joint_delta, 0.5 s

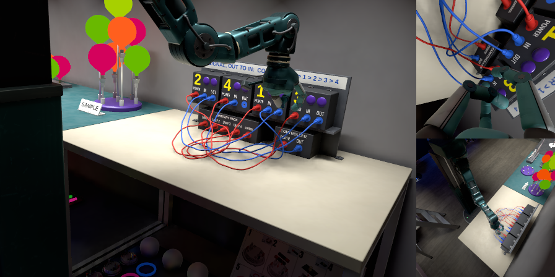R joints 23 34 76 -1 -111 -22, 609 -190 161, 62 -3 -78, 78 -1 63, 33, tips 0 30 107, 19 11 152, -19 11 152. Torso joints 740. Base. Camera -373 -567 367, 80 52 -29, 56 -82 8

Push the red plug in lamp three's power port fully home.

R569318781560497458499t500500500i500500500m500500499 B500500500
